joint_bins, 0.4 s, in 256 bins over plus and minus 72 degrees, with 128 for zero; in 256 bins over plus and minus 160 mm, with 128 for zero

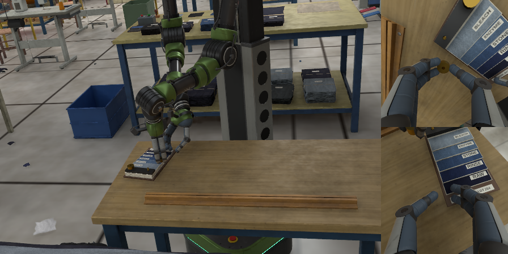R joints -51 -2 77 34 -25 85, 418 149 888, 63 17 -76, 27 -96 1, 24, tips 0 -21 145, 12 20 147, -12 20 146. L joints 5 15 72 27 -106 58, 531 230 927, 6 12 -99, -50 -86 -13, 16, tips 0 17 144, 12 -16 146, -12 -16 146. Torso joints 822. Base. Camera 1219 1368 1670, -53 -73 -44, -77 63 -12

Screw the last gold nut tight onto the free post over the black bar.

128 128 128 128 128 128 53 128 128 128 128 128 128 128 128 128 129 134 117 133 133 132 2 128 128 128 128 128 128 128 128 128 128 128 128 128
